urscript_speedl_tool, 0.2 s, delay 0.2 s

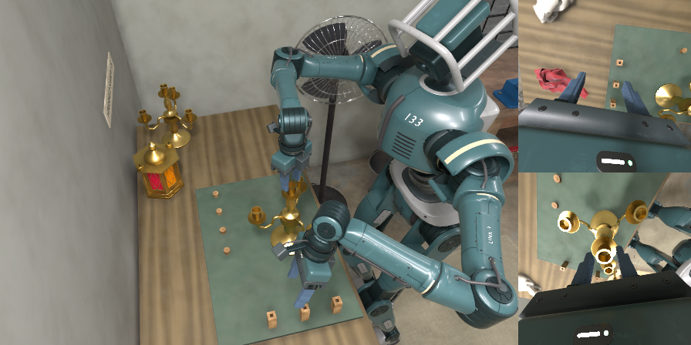R 61 802 747, 0 100 0, 67 0 74, 40. L 57 807 435, -29 95 -14, -12 11 99, 66. Base. Camera 1081, -2 72 70, 100 3 0

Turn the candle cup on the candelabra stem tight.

speedl(in_tool([0.182, 0.103, 0.005, 0.12, 0.16, -0.60]), a=5) # right
rq_move(69) # right
speedl(in_tool([0.000, 0.000, 0.000, 0.00, 0.00, 0.00]), a=5) # left
rq_move(102) # left
set_base([0.000, 0.000, 0.00])
